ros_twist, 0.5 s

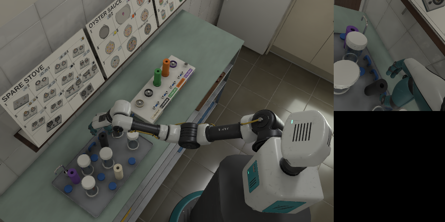R 669 -295 153, -1 0 -100, 100 2 -1, 50, tips 15 14 124, 24 79 125, 7 79 125, -10 40 66, -21 39 59. Base. Camera 437 354 1485, -5 -51 -86, -100 -3 8

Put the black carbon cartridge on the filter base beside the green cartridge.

twist: {linear: {x: -0.001, y: 0.001, z: -0.002}, angular: {x: 0.00, y: 0.00, z: 0.00}}
gripper: {position: 0.051}
thumb: {thumb_x: 0.000, thumb_y: 0.000, thumb_z: 0.000}
index: {index_x: 0.000, index_y: 0.000, index_z: 0.000}
middle: {middle_x: 0.000, middle_y: 0.000, middle_z: 0.000}
ring: {ring_x: 0.000, ring_y: 0.000, ring_z: 0.000}
little: {little_x: 0.000, little_y: 0.000, little_z: 0.000}
cmd_vel: {linear: {x: 0.000, y: 0.000}, angular: {z: 0.000}}
